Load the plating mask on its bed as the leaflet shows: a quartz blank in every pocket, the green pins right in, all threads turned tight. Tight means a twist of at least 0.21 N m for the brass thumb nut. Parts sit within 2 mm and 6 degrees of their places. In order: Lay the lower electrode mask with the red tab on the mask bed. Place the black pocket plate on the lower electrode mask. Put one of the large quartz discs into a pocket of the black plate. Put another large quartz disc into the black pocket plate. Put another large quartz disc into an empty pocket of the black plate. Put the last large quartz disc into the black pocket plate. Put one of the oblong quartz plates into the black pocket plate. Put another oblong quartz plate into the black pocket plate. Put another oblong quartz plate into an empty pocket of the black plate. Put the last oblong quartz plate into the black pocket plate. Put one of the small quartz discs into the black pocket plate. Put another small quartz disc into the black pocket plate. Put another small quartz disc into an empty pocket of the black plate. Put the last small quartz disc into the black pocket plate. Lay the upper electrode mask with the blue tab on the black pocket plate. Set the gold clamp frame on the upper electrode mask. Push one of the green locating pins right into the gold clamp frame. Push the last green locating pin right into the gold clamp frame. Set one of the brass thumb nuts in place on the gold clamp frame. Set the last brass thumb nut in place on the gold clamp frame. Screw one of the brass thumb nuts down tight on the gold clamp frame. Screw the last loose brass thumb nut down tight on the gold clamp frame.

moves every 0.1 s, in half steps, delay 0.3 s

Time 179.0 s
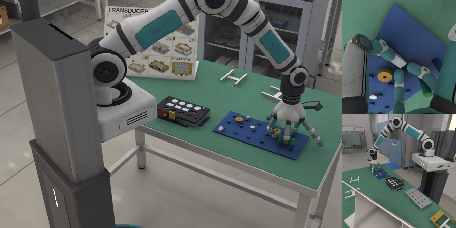C534 R594725548503600496421500439027t500479633i613463629m512517633r487517633l387464629e520591537

Rt500503497i498501502m498497497r502497497l502500502
Rt500504496i494502505r503497496l506502505
hold
Ri494502505l506502505
Ri494502505l506502505
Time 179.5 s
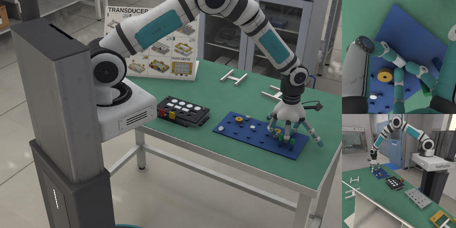C534 R594725548503600496421500439023t500480633i611464631m512516633r489516633l389464631e520591537

Ri494502505l506502505
R498496499i494502504r502497498l506502504
R498486499i494502504l506502504
R497476500500498500500i495501503l506502504
R489460504500484500500i495501503l506502503
